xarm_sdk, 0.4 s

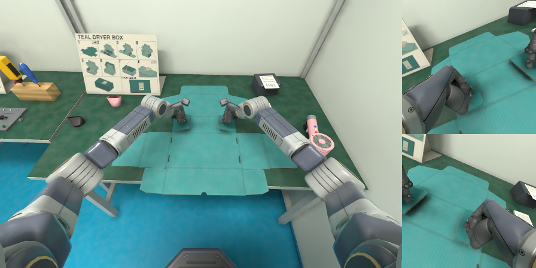R 680 -105 36, 0 34 -94, 100 -2 0, 0, tips 21 44 80, 18 46 124, 6 43 74, -10 40 66, -22 38 60. L 683 74 36, -1 -34 -94, -100 2 0, 0, tips 21 -44 80, 18 -45 124, 7 -43 74, -9 -40 67, -22 -38 60. Base. Head 0 50. Camera 111 0 636, 64 0 -77, 0 -100 0
right.set_servo_cartesian([680.0, -105.3, 36.2, -179.7, -19.9, 88.9])
right.set_gripper_position(0)
right.move_thumb(20.7, 44.1, 80.2)
right.move_index(17.6, 45.6, 123.8)
right.move_middle(5.9, 43.2, 74.1)
right.move_ring(-9.7, 40.1, 65.8)
right.move_little(-22.2, 38.3, 60.1)
left.set_servo_cartesian([682.8, 74.3, 36.0, 179.7, -20.0, -91.0])
left.set_gripper_position(0)
left.move_thumb(21.2, -43.8, 80.4)
left.move_index(17.7, -45.3, 123.6)
left.move_middle(6.6, -43.1, 74.3)
left.move_ring(-9.4, -39.8, 66.6)
left.move_little(-22.5, -38.4, 60.0)
base.move(0.0, 0.0, 0.0)
head.move(0.0, 50.3)

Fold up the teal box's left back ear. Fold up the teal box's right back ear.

right.set_servo_cartesian([680.2, -105.8, 55.9, -179.8, -19.9, 88.9])
right.move_thumb(20.6, 44.3, 80.2)
right.move_index(17.0, 46.3, 123.8)
right.move_middle(5.8, 43.1, 74.3)
right.move_ring(-9.8, 40.1, 65.7)
right.move_little(-22.2, 38.3, 60.0)
left.set_servo_cartesian([683.3, 74.1, 55.8, 179.9, -20.0, -91.0])
left.move_thumb(21.2, -44.3, 80.5)
left.move_index(17.4, -47.6, 124.1)
left.move_middle(6.6, -42.9, 74.9)
left.move_ring(-9.4, -39.8, 66.5)
left.move_little(-22.5, -38.4, 59.9)
base.move(0.1, 0.1, 0.0)
head.move(-0.2, 50.3)
